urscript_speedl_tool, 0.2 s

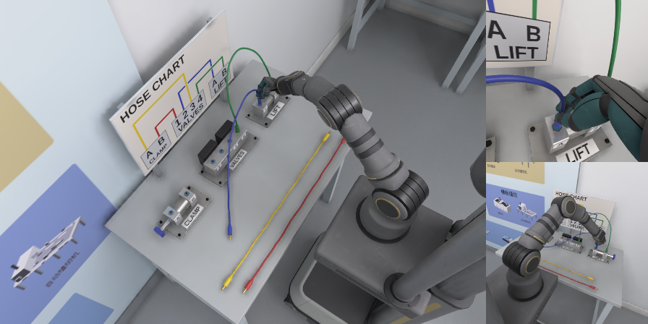R -7 1049 889, -49 87 -8, -16 0 99, 3, tips 13 32 104, 20 45 105, 6 49 105. Base. Camera 1152, -6 86 50, 100 7 0

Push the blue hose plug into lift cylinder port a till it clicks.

speedl(in_tool([-0.013, 0.000, 0.021, 0.00, 0.00, 0.00]), a=5)
rq_move(255)
set_thumb([0.005, 0.020, -0.006])
set_index([-0.001, -0.008, 0.000])
set_middle([0.001, -0.007, 0.000])
set_base([0.000, 0.000, 0.00])
